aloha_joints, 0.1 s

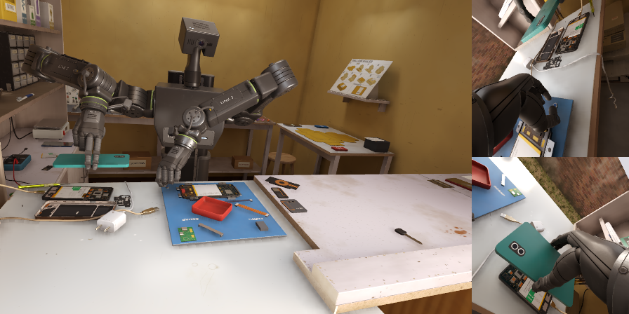R joints 135 58 -124 117 80 -62 50, 519 -239 103, 2 -8 -100, 99 14 1, 72, tips 13 -3 105, 20 82 105, 5 82 105, -9 36 47, -19 35 43. L joints 124 13 -122 112 73 -40 75, 467 -60 14, -1 0 -100, -81 58 1, 6, tips 14 -26 90, 15 -53 91, 5 -37 62, -9 -35 55, -18 -33 50. Torso joints 667. Base. Camera 1260 -37 375, -93 19 -31, 16 98 12
[2.158, 0.233, -2.137, 1.958, 1.278, -0.694, 1.310, 0.07, 0.014, -0.026, 0.090, 0.015, -0.053, 0.091, 0.005, -0.037, 0.062, -0.009, -0.035, 0.055, -0.018, -0.033, 0.050, 2.348, 1.015, -2.166, 2.034, 1.404, -1.081, 0.876, 0.90, 0.013, -0.003, 0.105, 0.020, 0.082, 0.105, 0.005, 0.082, 0.105, -0.009, 0.036, 0.047, -0.019, 0.035, 0.043, 0.667, 0.000, 0.000, 0.000]

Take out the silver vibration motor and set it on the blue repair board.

[2.208, 0.229, -2.132, 1.967, 1.306, -0.754, 1.406, 0.08, 0.014, -0.026, 0.090, 0.015, -0.053, 0.091, 0.005, -0.037, 0.063, -0.009, -0.034, 0.056, -0.018, -0.033, 0.049, 2.348, 1.015, -2.166, 2.034, 1.404, -1.081, 0.876, 0.71, 0.014, 0.032, 0.103, 0.018, 0.064, 0.106, 0.005, 0.066, 0.105, -0.009, 0.036, 0.046, -0.018, 0.035, 0.043, 0.667, 0.000, 0.000, 0.000]
